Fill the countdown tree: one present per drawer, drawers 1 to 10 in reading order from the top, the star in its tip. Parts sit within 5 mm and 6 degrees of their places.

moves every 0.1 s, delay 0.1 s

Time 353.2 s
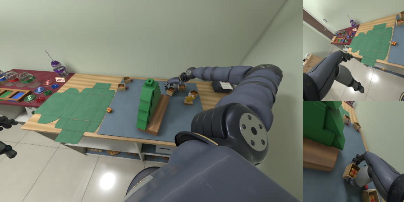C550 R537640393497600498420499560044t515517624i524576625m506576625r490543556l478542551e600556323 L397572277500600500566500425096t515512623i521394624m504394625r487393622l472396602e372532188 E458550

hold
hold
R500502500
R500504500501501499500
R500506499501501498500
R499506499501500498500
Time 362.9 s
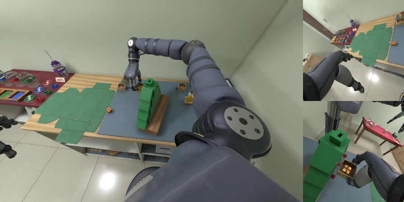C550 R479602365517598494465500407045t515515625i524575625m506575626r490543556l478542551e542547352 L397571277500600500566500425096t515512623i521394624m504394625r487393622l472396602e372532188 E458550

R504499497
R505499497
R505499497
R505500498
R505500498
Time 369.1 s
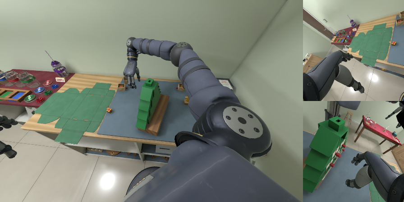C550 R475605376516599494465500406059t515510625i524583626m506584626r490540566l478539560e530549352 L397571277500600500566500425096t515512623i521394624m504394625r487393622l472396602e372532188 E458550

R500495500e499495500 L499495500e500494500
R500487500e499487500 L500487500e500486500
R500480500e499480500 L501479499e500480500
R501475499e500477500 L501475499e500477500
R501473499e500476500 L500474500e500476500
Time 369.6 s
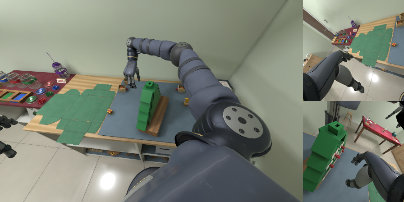C550 R476605376516599494465500406059t515510625i524583626m506584626r490540566l478539560e531549352 L397571277500600500566500425096t515512623i521394624m504394625r487393622l472396602e372532188 E458550

R500476500e500478500 L500476500e500477500
R500482501e499480500 L500482500e500479500
R500490500e498485500 L500490500e500485499
Re500493500
hold
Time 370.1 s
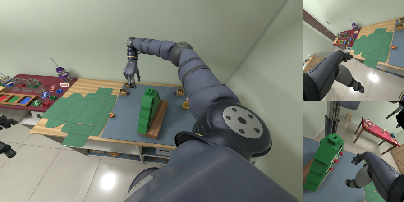C550 R476605376516599494465500406059t515510625i524583626m506584626r490540566l478539560e530549352 L397572277500600500566500425096t515512623i521394624m504394625r487393622l472396602e372532188 E458550

hold
hold
R500499500 B500500504
B500500510
B500500519
B500500526
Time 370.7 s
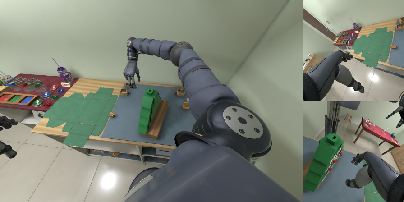C550 R475605376516599494465500407059t515510625i524583626m506584626r490540566l478539560e530549352 L397571277500600500566500425096t515512623i521394624m504394625r487393622l472396602e372532188 E458550

R498499499 L499500498 B500500534
B500500540
B500500547
B500500552
R499500499500499500500 B500500558
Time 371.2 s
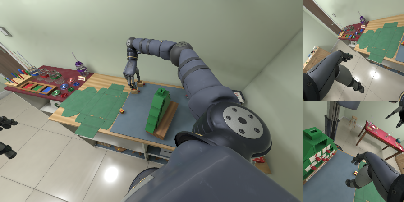C550 R475605376516599494465500407059t515510625i524583626m506584626r490540566l478539560e527549353 L397571276500600500566500425096t515512623i521394624m504394625r487393622l472396602e373532185 E458550

L499500499 B500500563
B500500569
B500500573
B500500576
B500500578
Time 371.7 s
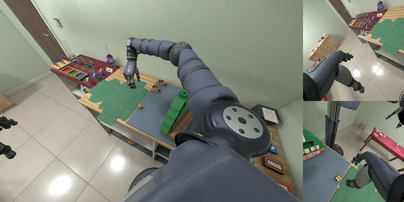C550 R475605375516599494465500406059t515510625i524583626m506584626r490540566l478539560e526549353 L396571276500600500566500425096t515512623i521394624m504394625r487393622l472396602e373532183 E458550

L501499499 B500500581
B500500583
B500500584
B500500584
L500500499 B500500583
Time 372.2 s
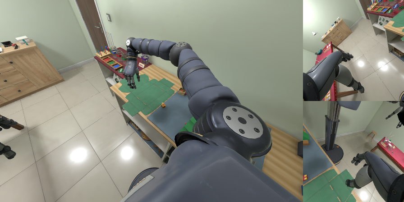C550 R475605375516599494465500406059t515510625i524583626m506584626r490540566l478539560e526549353 L396571276500600500566500425096t515512623i521394624m504394625r487393622l472396602e373532183 E458550

R500499500 B500500582
B500500580
B500500578
B500500574
B500500570
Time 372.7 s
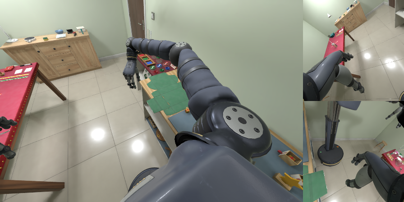C550 R475605376516599494465500406059t515510625i524583626m506584626r490540566l478539560e530549352 L396571276500600500566500425096t515512623i521394624m504394625r487393622l472396602e372532187 E458550

B500500566
B500500561
R501500500 L501499501 B500500556
B500500549
R502500500 B500500543
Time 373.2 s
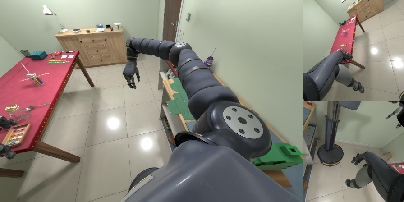C550 R475605376516599494465500406059t515510625i524583626m506584626r490540566l478539560e527549353 L396571276500600500566500425096t515512623i521394624m504394625r487393622l472396602e373532185 E458550

B500500536
B500500529
B500500522
L501500501 B500500514
R502500501 B500500507
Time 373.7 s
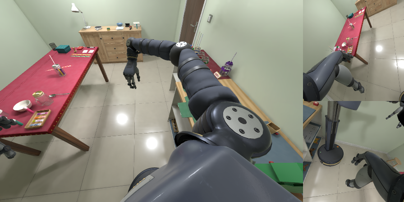C550 R475605376516599494465500406059t515510625i524583626m506584626r490540566l478539560e530549352 L396571276500600500566500425096t515512623i521394624m504394625r487393622l472396602e372532187 E458550

L501500501 B501500499
B503500492
B505500483
B508500475
R500501501500501500500 L500500502 B510500468
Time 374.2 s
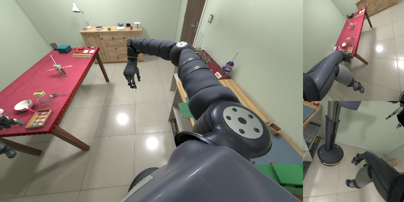C550 R476605376516599494465500406059t515510625i524583626m506584626r490540566l478539560e531549353 L397571277500600500566500425096t515512623i521394624m504394625r487393622l472396602e371532190 E458550

R501501501 B513500461
B515499454
L501500501 B517499448
R501500501 B519499443
B521499438
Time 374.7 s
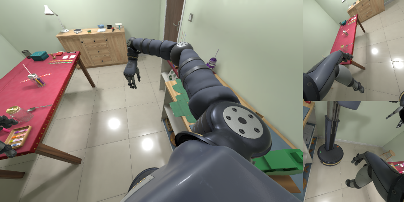C550 R476605376516599494465501406059t515510625i524583626m506584626r490540566l478539560e531549352 L397571277500600500566500425096t515512623i521394624m504394625r487393622l472396602e372532188 E458550

B523499432
R501500501 B524498428
L501500501 B525498424
B526498422
B527498421
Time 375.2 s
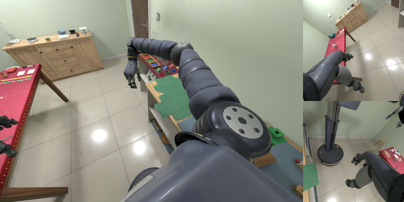C550 R476605376516599494465500406059t515510625i524583626m506584626r490540566l478539560e531549352 L397571277500600500566500425096t515512623i521394624m504394625r487393622l472396602e372532188 E458550

B527498418
B528498417
R501500500 B528498417
B528498417
B527498418
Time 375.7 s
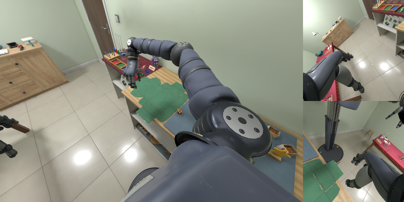C550 R476605376516599494465500406059t515510625i524583626m506584626r490540566l478539560e535549353 L397571277500600500566500425096t515512623i521394624m504394625r487393622l472396602e370532194 E458550

B526498420
B526498423
B525498426
B523498431
B521498435
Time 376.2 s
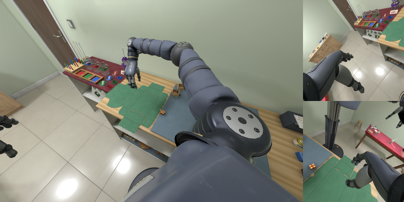C550 R476605376516599494465500407059t515510625i524583626m506584626r490540566l478539560e534549352 L397571277500600500566500425096t515512623i521394624m504394625r487393622l472396602e371532192 E458550

B520498441
B519498446
R500499499 B517499453
R499500499 B514499459
B511499465
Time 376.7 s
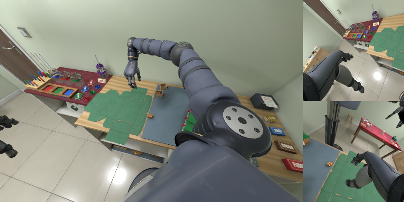C550 R476605376516599494465500407059t515510625i524583626m506584626r490540566l478539560e531549352 L397571277500600500566500425096t515512623i521394624m504394625r487393622l472396602e372532188 E458550

B509499471
L501499498 B507499479
R500499499 B504499487
R498499499 L499500498 B502499494
hold
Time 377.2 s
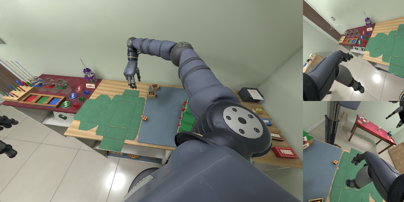C550 R476605376516599494465500407059t515510625i524583626m506584626r490540566l478539560e531549352 L397571277500600500566500425096t515512623i521394624m504394625r487393622l472396602e372532188 E458550

hold
hold
hold
hold
hold
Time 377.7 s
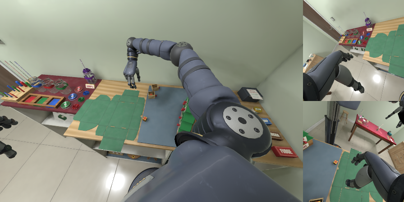C550 R475605376516599494465500406059t515510625i524583626m506584626r490540566l478539560e531549352 L397571277500600500566500425096t515512623i521394624m504394625r487393622l472396602e372532188 E458550

hold
B500500500 E499501
E484502
E457504
E428507
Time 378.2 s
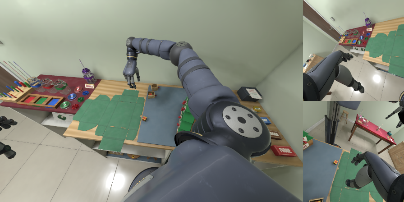C550 R471605375516599495468500405059t515510625i524583626m506584626r490540566l478539560e526549353 L395571273500600500568500427096t515512623i521394624m504394625r487393622l472396602e374532184 E456550

E413508
E420508
E447505
hold
hold
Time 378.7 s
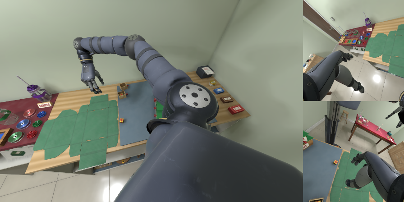C553 R419604355517599501505500400059t515510625i524583626m506584626r490540566l478539560e479548356 L386571233500600500590500457096t515512623i521394624m504394625r487393622l472396602e399531142 E435552

hold
hold
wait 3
Rt500498500i499504500m500495498
Rt500491501i496511501m499481489
Rt500483500i495515500m499463468
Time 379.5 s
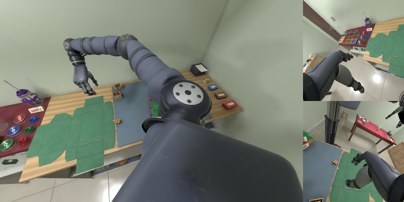C553 R416604354517599502507500400060t515507625i523588626m506576623r490540566l478539560e476548355 L386570231500600500591500459096t515512623i521394624m504394625r487393622l472396602e401531140 E434552

Rt500481498i494517498m500467460
Ri494512497m501481462
Ri496506498m501495479
hold
Rm500500497
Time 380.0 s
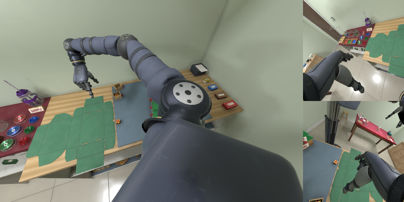C553 R416604354517599502507500400071t515488623i515605624m506543576r490540566l478539560e476548355 L386570231500600500591500459096t515512623i521394624m504394625r487393622l472396602e401531140 E434552

R501501499t500503501i500496501
R505504494500501499500t500511501i500489501
R510509488500502497500i500488501
R516519481500502496500t500512500i500487500
R521529475500503495500t500511500i500487500
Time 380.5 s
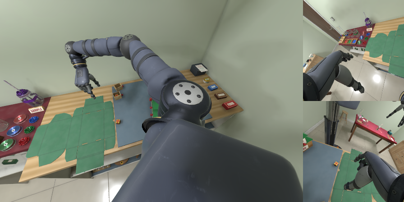C553 R421609349521598501505500400053t515500624i515592625m506543574r490540566l478539560e481549358 L386570231500600500591500459096t515512623i521394624m504394625r487393622l472396602e401531140 E434552

R522539473500503494500t500512500i500487500e515511506
R521545474500503494500t500513500i500487500
R519550476500503495500t500511500i500495500
R519551479500503496500t500508500i500495500
R517549482499502497500i501493499m500500499l501500499e502520499
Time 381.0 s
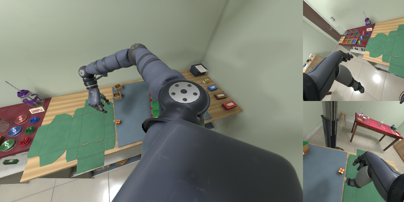C553 R432635335531595500499501400028t515517625i515577625m506543574r490540566l478539560e486560359 L386572231500600500591500459096t515512623i521394624m504394625r487393622l472396602e401532140 E434552

R516545485499502497500t500499500i500498500m501500500l501500500e500518498
R511533489500502498500t500505499i500495499m500500499l500500499e500515498
R507521493500501499500t500501500i499502501m500500501l500500501e500510498
R503511497l500500501
Rl501500500
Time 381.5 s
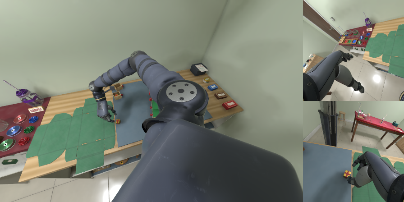C553 R437649330534594499497500400024t515520624i515574626m506543574r490540566l479539560e485566358 L386570231500600500591500459096t515512623i521394624m504394625r487393622l472396602e401531140 E434552

R500499500500500500500
R500499500
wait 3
R501504500
R502509500
R503516500
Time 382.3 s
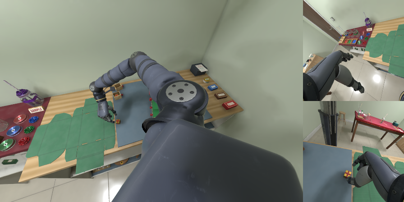C553 R438650330534594499497500400025t515519624i515575626m506543574r490540566l479539560e485567358 L386570231500600500591500459096t515512623i521394624m504394625r487393622l472396602e401531140 E434552

R503520500500501500500
R503519500
R503515501
R502510500
R501505500
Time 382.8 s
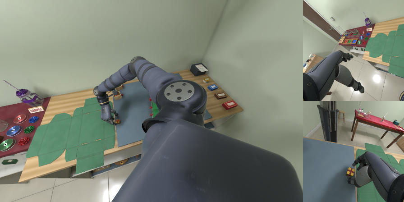C553 R439659330534594498496500400025t515519624i515575626m506543574r490540566l479539560e484572356 L386570231500600500591500459096t515512623i521394624m504394625r487393622l472396602e401531140 E434552

hold
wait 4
Rt500509500i500490500
Rt500513500i500487500
Rt500509500i500490500
Rt501506499i501493498m500500499r500500499l500500499
